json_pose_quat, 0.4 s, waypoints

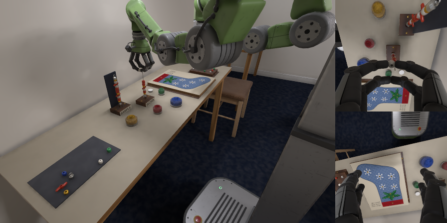R 451 -248 206, 0 0 -100, 0 100 0, 126, tips 18 -74 147, 18 74 147, -18 74 147, -18 -74 147. L 591 40 188, 0 1 -100, 99 17 0, 9, tips 18 13 131, 18 -12 130, -18 -6 130, -18 6 130. Base. Camera -62 567 495, 57 -61 -55, -74 -67 -2
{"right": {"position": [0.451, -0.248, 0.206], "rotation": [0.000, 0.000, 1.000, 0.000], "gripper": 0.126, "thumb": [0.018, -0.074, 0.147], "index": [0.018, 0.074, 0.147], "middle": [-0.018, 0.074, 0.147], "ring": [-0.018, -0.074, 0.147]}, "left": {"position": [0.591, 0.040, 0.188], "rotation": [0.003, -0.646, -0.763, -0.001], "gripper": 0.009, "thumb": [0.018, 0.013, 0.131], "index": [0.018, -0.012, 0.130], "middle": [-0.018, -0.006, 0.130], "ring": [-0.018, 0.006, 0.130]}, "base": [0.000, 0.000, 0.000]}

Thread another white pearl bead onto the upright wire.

{"left": {"position": [0.605, 0.013, 0.183], "rotation": [0.000, -0.646, -0.763, -0.001], "gripper": 0.000, "thumb": [0.018, 0.009, 0.129], "index": [0.018, -0.006, 0.128], "middle": [-0.018, -0.002, 0.127], "ring": [-0.018, 0.001, 0.127]}}
